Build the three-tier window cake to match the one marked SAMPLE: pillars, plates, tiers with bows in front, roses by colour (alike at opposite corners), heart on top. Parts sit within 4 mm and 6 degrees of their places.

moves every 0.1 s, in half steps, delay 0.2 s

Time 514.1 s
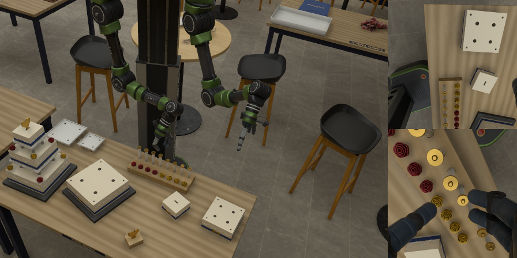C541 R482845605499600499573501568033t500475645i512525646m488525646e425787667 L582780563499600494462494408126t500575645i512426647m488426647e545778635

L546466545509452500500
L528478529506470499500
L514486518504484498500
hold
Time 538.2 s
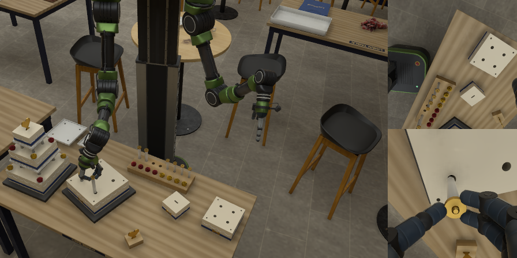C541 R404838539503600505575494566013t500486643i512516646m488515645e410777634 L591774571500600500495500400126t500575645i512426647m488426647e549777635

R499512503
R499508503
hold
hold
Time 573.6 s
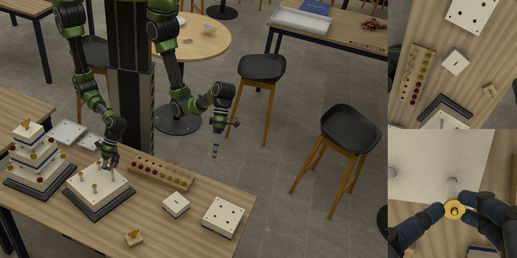C541 R423840560501600503545497589014t500484644i512515646m488515646e380786645 L543774542500600500488500401126t500575645i512426647m488426647e505777609

R498536502
R498550502
R498554502
R498552502
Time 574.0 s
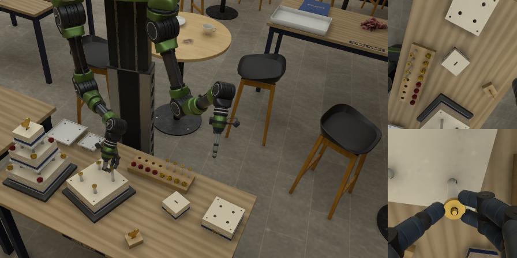C541 R423845560501600503545497589014t500484644i512515646m488515646e380786645 L543774543500600500488500401126t500575645i512426647m488426647e505777609

R498542502
R498530502
Rt500512496i500486494m500488496
R498508502
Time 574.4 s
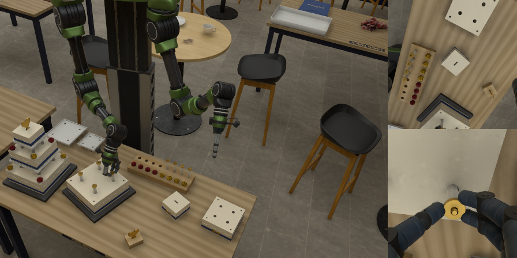C541 R423852560501600504545496589014t500484644i512515646m488515646e380786644 L543774542500600500488500401126t500575645i512426647m488426647e505777609

hold
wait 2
R498498502t500506498i500494498m500494498
Rt500501500i500500501m500499500
Rt500499500i500501500m500502500
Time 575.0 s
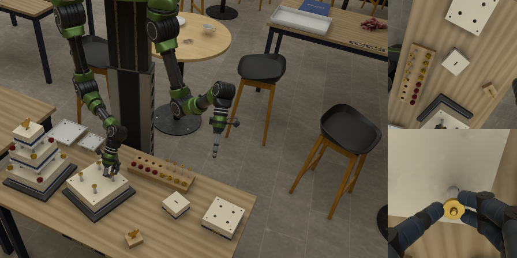C541 R423853560501600503545497589014t500483645i512514646m488515646e380786644 L543774543500600500488500401126t500575645i512426647m488426647e505777609

Rt500498500i500503500m500503500
Rt500496499i500503499m500504499
Rt500493500i500508500m500508500
hold
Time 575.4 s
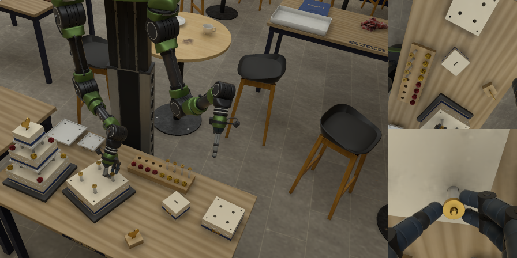C541 R423853560501600503545497589020t500480645i512517646m488518646e380786644 L543774542500600500488500401126t500575645i512426647m488426647e505777609

Rm500504500
R498496502t500496500i500505500m500504500
R498486502
R500474502
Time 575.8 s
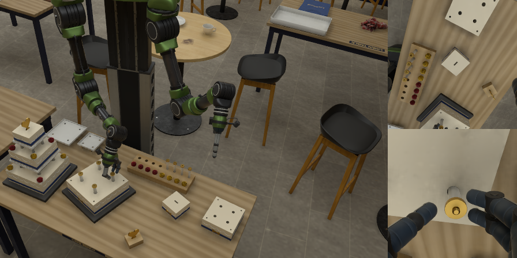C541 R423853560501600503545497589033t500474645i512524647m488525646e380786644 L543774542500600500488500401126t500575645i512426647m488426647e505777609

R509462505
R520458509500496498500
R546464521498492498500
R572480533495488497500
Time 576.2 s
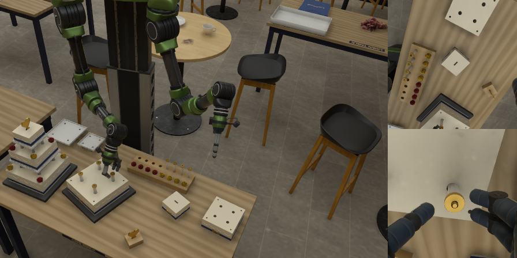C541 R424849560501600503544497590038t500472645i512527647m488527646e381786645 L543774542500600500488500401126t500575645i512426647m488426647e505777609

R595502547495484497500
R605522560497482496500
R608536567497480496500
R609544571497480496500
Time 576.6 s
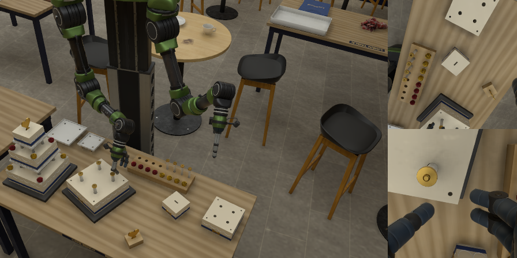C541 R437848566502600501537498593038t500472645i512527647m488527646e383786645 L543774543500600500488500401126t500575645i512426647m488426647e505777609

R607550573497480494500
R607552573497480494500
R605556574497480494500
R601558572497482494500
